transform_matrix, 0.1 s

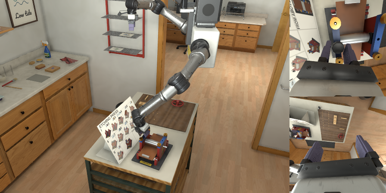R 544 -87 699, 0 0 -100, 0 -100 0, 94. L 409 554 165, -23 -27 -93, -79 62 1, 37. Base. Camera 345 1841 1195, 4 -86 -50, -100 -5 1
right matrix: 1.000 0.000 0.000 0.544 0.000 -1.000 0.001 -0.087 0.000 -0.001 -1.000 0.699; gripper: 0.094
left matrix: -0.574 -0.787 -0.225 0.409 -0.738 0.617 -0.275 0.554 0.355 0.008 -0.935 0.165; gripper: 0.037
base: 0.000 0.000 0.000

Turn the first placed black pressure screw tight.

right matrix: 1.000 0.000 0.000 0.544 0.000 -1.000 0.000 -0.087 0.000 0.000 -1.000 0.699
left matrix: -0.604 -0.788 -0.122 0.406 -0.773 0.616 -0.151 0.551 0.194 0.003 -0.981 0.168
